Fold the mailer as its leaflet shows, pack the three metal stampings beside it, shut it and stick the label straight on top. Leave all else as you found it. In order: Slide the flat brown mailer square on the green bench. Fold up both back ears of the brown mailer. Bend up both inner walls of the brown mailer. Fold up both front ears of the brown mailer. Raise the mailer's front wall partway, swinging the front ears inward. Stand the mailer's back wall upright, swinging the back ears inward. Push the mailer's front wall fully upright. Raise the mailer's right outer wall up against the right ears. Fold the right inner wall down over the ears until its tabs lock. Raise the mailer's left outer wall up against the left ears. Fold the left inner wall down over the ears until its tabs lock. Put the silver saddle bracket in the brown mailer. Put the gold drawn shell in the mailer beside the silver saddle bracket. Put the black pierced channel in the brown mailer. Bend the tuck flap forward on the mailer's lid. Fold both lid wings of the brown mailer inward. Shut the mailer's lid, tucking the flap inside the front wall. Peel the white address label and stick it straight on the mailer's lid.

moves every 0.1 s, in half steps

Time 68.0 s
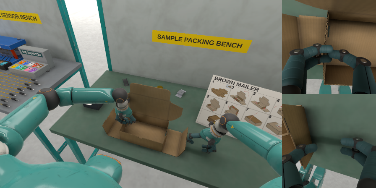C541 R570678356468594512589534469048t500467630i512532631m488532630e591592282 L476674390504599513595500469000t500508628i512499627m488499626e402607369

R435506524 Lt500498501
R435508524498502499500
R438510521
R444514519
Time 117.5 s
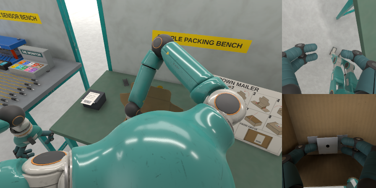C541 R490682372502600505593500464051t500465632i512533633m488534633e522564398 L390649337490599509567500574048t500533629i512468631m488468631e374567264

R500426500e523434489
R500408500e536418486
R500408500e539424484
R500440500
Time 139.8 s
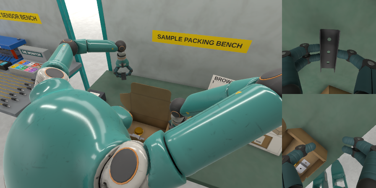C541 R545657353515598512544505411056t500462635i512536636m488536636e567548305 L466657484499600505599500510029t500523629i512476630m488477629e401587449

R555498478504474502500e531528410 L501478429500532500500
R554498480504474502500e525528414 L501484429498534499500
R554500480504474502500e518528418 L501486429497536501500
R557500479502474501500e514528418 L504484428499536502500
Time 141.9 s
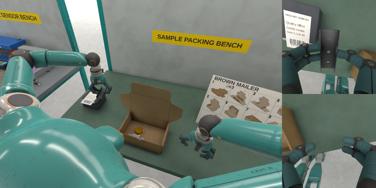C541 R557656339504597522585508448056t500462635i512536636m488536636e579557271 L436651425501600505599500487029t500523629i512476630m488477629e368581403

B460464553
R502502501 B463467549
B467471544
B473477536
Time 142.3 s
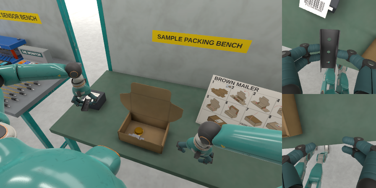C541 R552656333501597523592509461056t500462635i512536636m488536636e584557269 L421651401500600505600500501029t500523629i512476630m488477629e356581369

B480483527
B488490517
hold
hold
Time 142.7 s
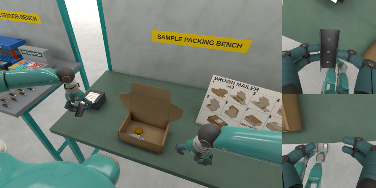C541 R551656331500597523593509465056t500462635i512536636m488536636e586557269 L417651394500600505600500505029t500523629i512476630m488477629e353581355

hold
hold
hold
hold
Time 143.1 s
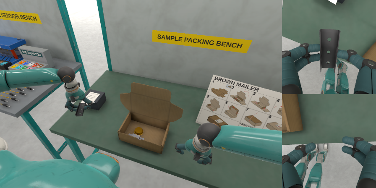C541 R551656332500597523593509465056t500462635i512536636m488536636e586557269 L417651395500600505600500505029t500523629i512476630m488477629e353581356

hold
L507502499
L538504490500504500500
L574508481503510499500
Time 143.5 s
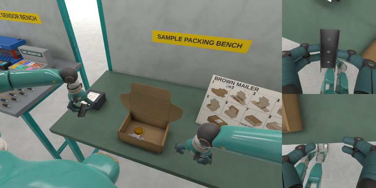C541 R551656332500597523593508465056t500462635i512536636m488536636e586557269 L422651393500600505600500503029t500523629i512476630m488477629e355582358

L595510475503512499500
L597512474503512499500
L596512476503512499500
L595510475503512499500
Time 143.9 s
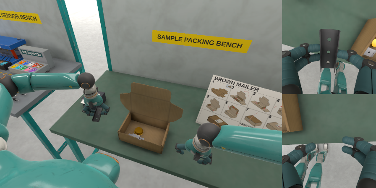C541 R551656332500597522593508465056t500462635i512536636m488536636e586557269 L443654388501600507600499494029t500523629i512476630m488477629e368588366

L594510477503512499500
L595512475503512499500
L595512475503510499500e585514522
L595512475503510499500e585510517
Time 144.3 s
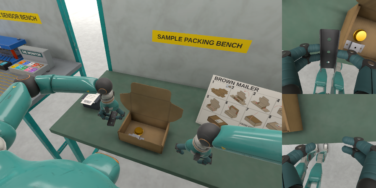C541 R551656332500597523593508465056t500462635i512536636m488536636e586557269 L463657383502600509599499486029t500523629i512476630m488477629e386592372

L595510475503512499500
L593512474503512499500
L594510477503512499500
L595512475503512499500
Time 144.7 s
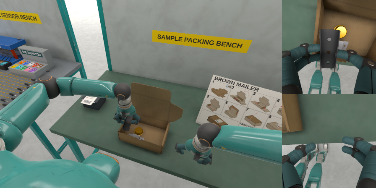C541 R551656332500597523593508465056t500462635i512536636m488536636e586557269 L484659378503599511597500477029t500523629i512476630m488477629e406595373

L595512475504512497500
L595510475504512497500
L592510476503512499500
L587510478504510500500
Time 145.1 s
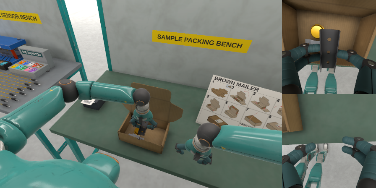C541 R551656332500597522593508465056t500462635i512536636m488536636e586557269 L504662373504599512595500468029t500523629i512476630m488477629e425597370

L554508484503506499500t500490496i500508498
L519502494
hold
hold
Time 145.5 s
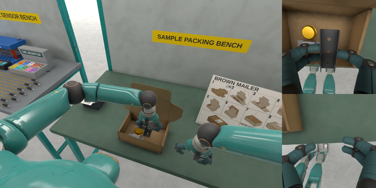C541 R551656332500597523593508465056t500462635i512536636m488536636e586557269 L508662372505599513594500467029t500523629i512476630m488476630e432598368

hold
hold
L504544506500502500500
L505588512500504500500
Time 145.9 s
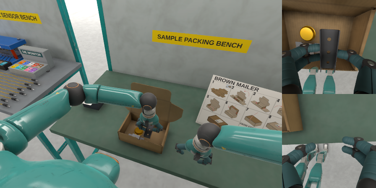C541 R551656332500597523593509465056t500462635i512536636m488536636e586557269 L509669372505599513594500466029t500523629i512476630m488476630e432599367

L504602511
L505584509500502500500t500493497i500506498m500507498
L503560504t500497499i500502499m500503499
L500536500t500501500i500499500m500499500
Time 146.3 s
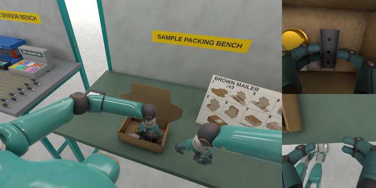C541 R551656332500597523593508465056t500462635i512536636m488536636e586557269 L510685374505599512594500465030t500523629i512476631m488476630e435609364

L499514502t500502500i500498500m500498500
L500504500t500503500i500497500m500497500
Lt500504500i500496500m500496500
Lt500507500i500495500m500494500
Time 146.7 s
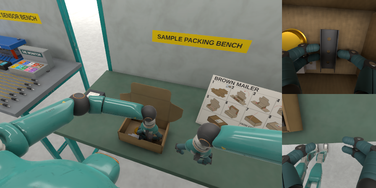C541 R551656332500597523593509465056t500462635i512536636m488536636e586557269 L510686374505599513594500465037t500527629i512472631m488473630e435610363

Lt500505500
L500498500i500498500
hold
L500496500
